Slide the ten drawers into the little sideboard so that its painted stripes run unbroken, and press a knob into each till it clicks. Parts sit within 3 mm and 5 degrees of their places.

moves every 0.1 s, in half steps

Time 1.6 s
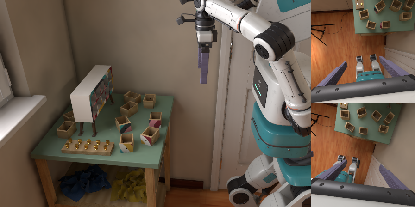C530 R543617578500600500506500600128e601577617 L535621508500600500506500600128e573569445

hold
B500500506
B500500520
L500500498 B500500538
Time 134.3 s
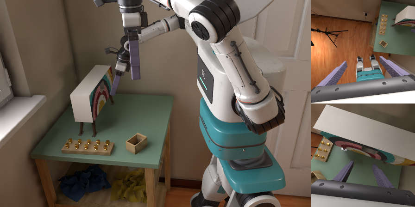C530 R436678588463593499494499600074e528592609 L476593461500600500489500599128e525541405

R559540401498458506500
R546532416498464504500e547634515
R537526431498470504500e536628501
R538526439498474504500e532584496
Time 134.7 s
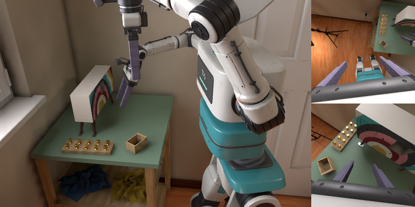C530 R446685570461591488468499595074e539617612 L476593461500600500489500599128e525541405

R549532424496468504500e532556494
R561538401496458506500
R566542389496452506500
R568544387494452506500
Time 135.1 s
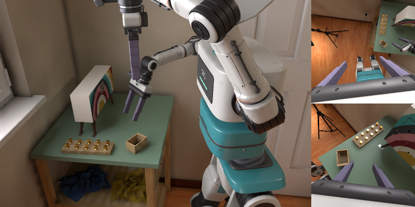C530 R459693548463589473440499580074e544627611 L477593461500600500489500599128e525541405

R563544399492456505500
R554544414494464504500
R536536441496474502500
R520524466496486500500
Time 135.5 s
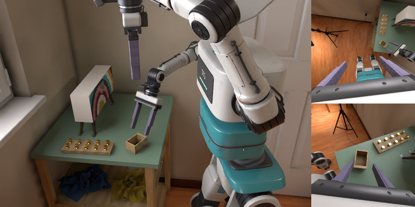C530 R470701532468587462423499563074e545633609 L476593461500600500489500599128e525541405

R509514485498494500500
hold
hold
hold
R500510502
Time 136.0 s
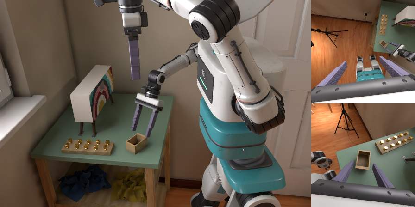C530 R470703531469587461422499562074e545635609 L476593461500600500489500599128e525541405

R500522500
R500534500
R500542500
R500538500498500498500
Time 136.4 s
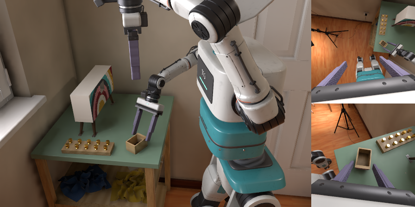C530 R470710531469587461422500562074e547639607 L476593461500600500489500599128e525541405

R500526500500502498460
R500512500500500500460
R500504500500500500460
hold
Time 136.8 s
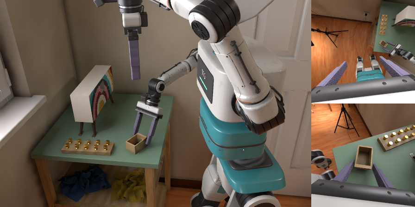C530 R470713531469587461422501562071e547641606 L476593461500600500489500599128e525541405

R500500500500500500460
R500498500500500500490
R500496500500500500490
R498486502500502500490
